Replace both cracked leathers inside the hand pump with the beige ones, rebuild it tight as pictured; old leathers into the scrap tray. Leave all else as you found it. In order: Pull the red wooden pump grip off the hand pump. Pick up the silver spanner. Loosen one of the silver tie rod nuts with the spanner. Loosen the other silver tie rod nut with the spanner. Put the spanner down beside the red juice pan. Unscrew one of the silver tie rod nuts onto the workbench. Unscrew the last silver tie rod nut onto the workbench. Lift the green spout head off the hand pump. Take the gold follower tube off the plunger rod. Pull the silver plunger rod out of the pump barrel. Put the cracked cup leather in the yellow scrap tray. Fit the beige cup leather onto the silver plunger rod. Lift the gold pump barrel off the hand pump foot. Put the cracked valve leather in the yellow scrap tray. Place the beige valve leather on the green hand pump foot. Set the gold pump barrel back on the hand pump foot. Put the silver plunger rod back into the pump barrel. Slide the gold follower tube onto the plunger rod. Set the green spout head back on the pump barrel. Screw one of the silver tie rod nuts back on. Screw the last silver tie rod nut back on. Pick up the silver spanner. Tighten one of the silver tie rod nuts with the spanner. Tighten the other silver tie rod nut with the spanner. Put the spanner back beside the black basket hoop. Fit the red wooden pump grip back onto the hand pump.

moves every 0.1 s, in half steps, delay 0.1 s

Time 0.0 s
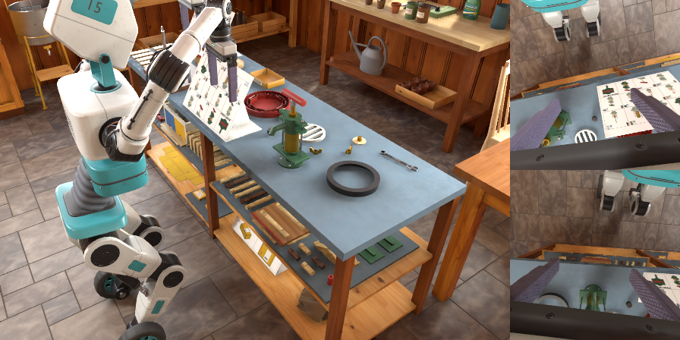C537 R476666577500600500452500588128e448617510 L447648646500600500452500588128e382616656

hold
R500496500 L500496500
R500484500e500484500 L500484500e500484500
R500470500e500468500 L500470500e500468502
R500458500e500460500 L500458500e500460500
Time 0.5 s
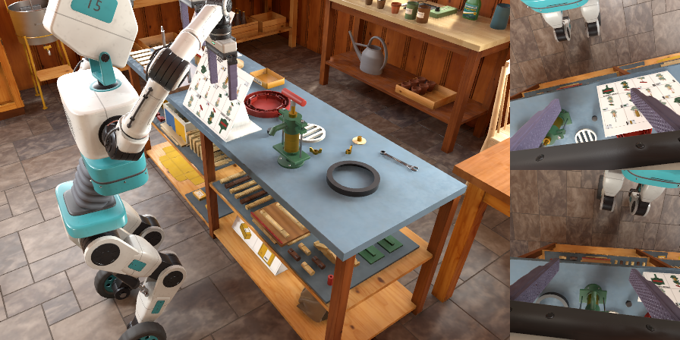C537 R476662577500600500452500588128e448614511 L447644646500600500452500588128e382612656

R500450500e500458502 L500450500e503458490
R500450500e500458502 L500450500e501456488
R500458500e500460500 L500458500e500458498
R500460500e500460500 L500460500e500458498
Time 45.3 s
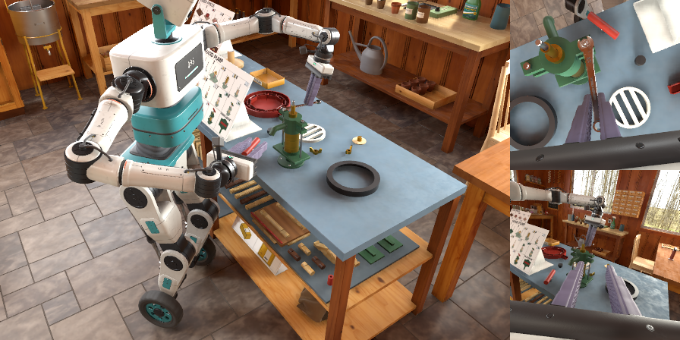C537 R503680524547514587588500453040e397658471 L554711642477597489466502594012e513647700

L481500528506490505500
L481502530505486507500
L479502530505484507500
L477502532505480507500
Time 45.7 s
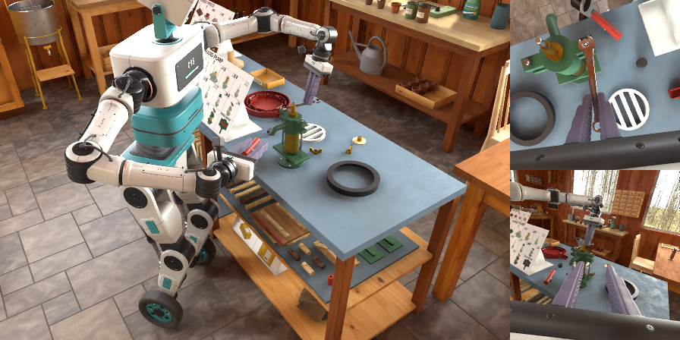C537 R503680524547514587588500453040e397658471 L553711643478597487459503591012e512648702

L475502532505476507500
L473502532505472507500e481492526
L473502530505470507500e479492528
L471502527503466508500e477500530
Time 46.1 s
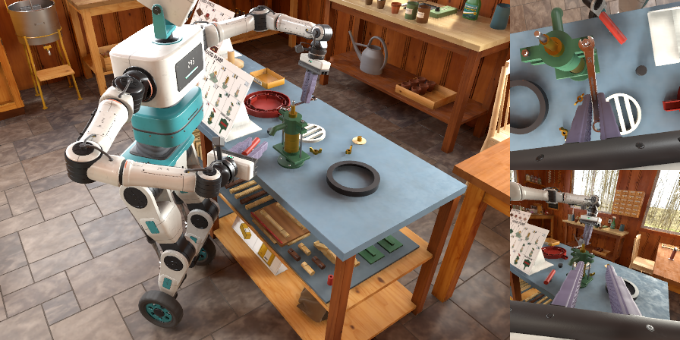C537 R503680524547514587588500453040e397658471 L551711648481597483442503581012e506647710

L471502525503464508500e473504534
L470500521501464506500
R498500498 L474500516502466504500
hold
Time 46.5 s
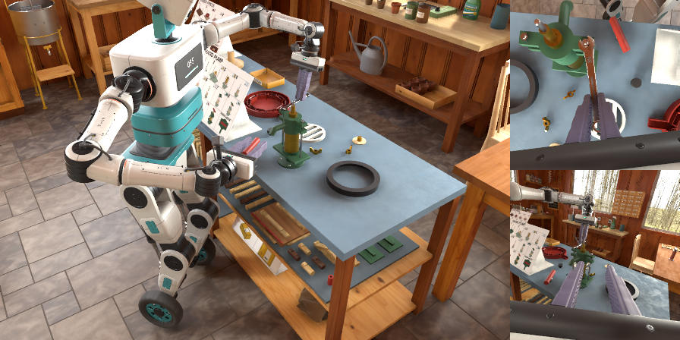C537 R503680525547514587588500453040e397657471 L546711653484597479422501562012e499648718

L498500496500500502500
hold
R500500500 L499500494498502502500
R500500502 L498500496
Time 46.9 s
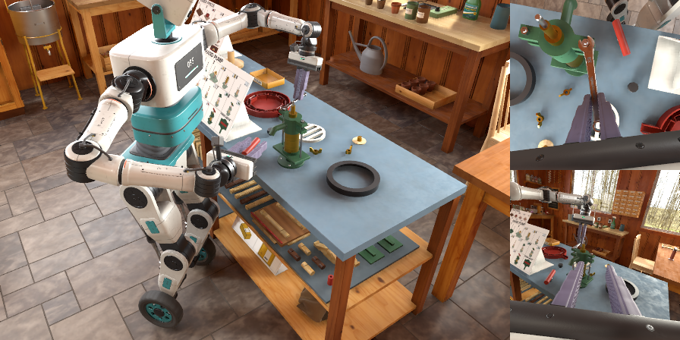C537 R503680524547514587588500453040e397657471 L545711653484597479420500561012e500648717

hold
R500500500 L500500500
L507500513500502500500
L515496530
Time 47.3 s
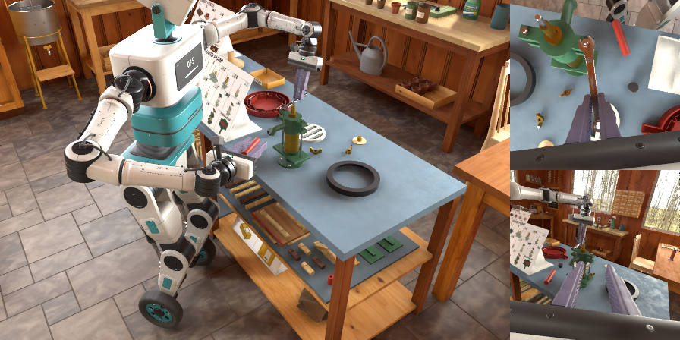C537 R503680524547514587588500453040e397658471 L545711654483596479421500561012e500648717

L515478532500502500500
L510460523500500500500
L506448517502496500500
L506452519502490500500
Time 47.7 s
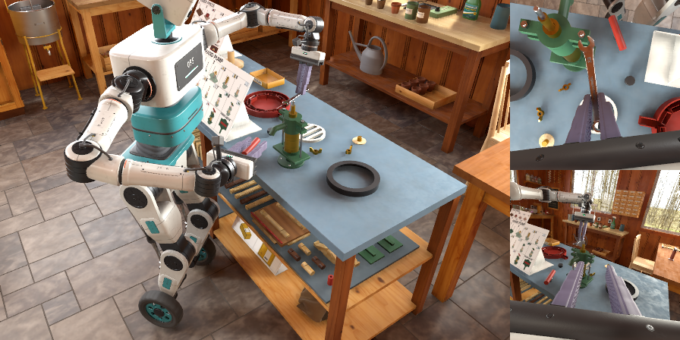C537 R503680525547514587588500453040e397658471 L548705660483596479421500561012e499646718

L514496540506464499500
L522544562510438497500
L525574575510428499500
L527586577508426497500
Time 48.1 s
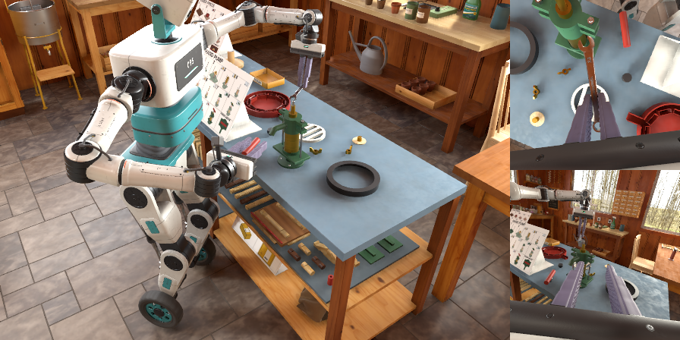C537 R503680525547514587588500453040e397658471 L552708670491598480405498532012e493649723

L527590577506426497500
L527588577503428494500
L526588579501426494500
L528588579499426494500
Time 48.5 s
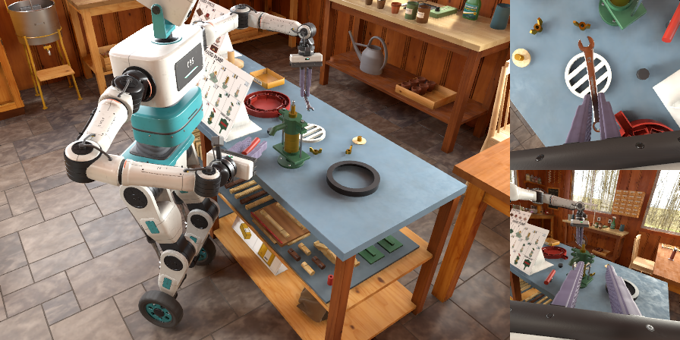C537 R503680524547514587588500453040e397658471 L557728687504598483403500475012e485653729

L528588579497426494500
L526588579495426493500
L526588579493426493500
L525580573491432491500
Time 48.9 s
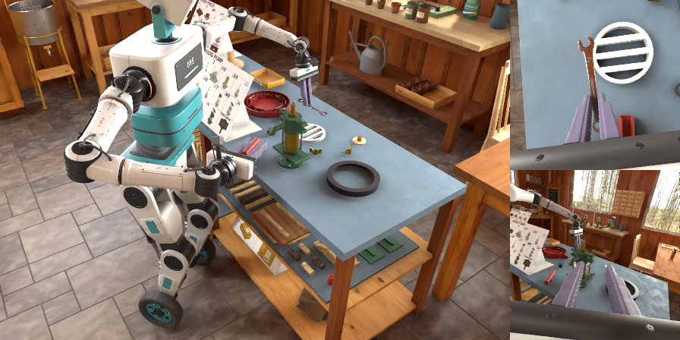C537 R503680524547514587588500453040e397658471 L563748705517598486432501426012e483656730

L516548544495460493500e506502499
L507514515498486498500
hold
L498500498
